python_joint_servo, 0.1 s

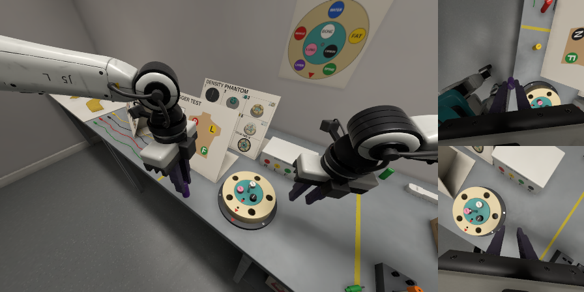R joints 115 61 -110 134 -90 80 -95, 367 -229 135, 18 -1 -98, -22 -98 -3, 33. L joints 121 29 -111 112 -66 77 -35, 385 97 174, -1 1 -100, 94 -34 -1, 20. Torso joints 396. Base. Head 0 41. Camera 154 0 513, 75 0 -66, 0 -100 0
right.servo_j([2.003, 1.059, -1.927, 2.345, -1.577, 1.397, -1.654])
right.gripper.move(0.033)
left.servo_j([2.104, 0.500, -1.938, 1.951, -1.155, 1.338, -0.607])
left.gripper.move(0.020)
torso.move(0.396)
base.move(0.000, 0.000, 0.000)
head.move(0.000, 0.720)

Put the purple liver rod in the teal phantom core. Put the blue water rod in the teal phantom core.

right.servo_j([2.016, 1.166, -1.933, 2.289, -1.474, 1.476, -1.736])
left.servo_j([2.073, 0.336, -1.909, 1.821, -1.136, 1.318, -0.516])
left.gripper.move(0.008)
head.move(-0.002, 0.721)
